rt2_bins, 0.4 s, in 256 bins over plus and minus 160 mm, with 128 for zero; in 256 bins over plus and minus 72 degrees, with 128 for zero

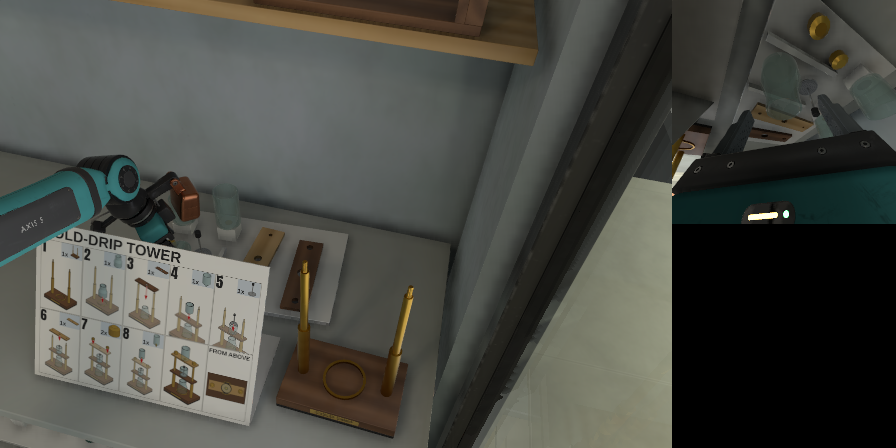R 711 -58 900, 29 -24 -93, 65 76 0, 90. Camera 96 -566 1691, 70 19 -69, 31 -95 5

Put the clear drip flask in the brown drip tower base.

0 130 126 117 128 128 128 46
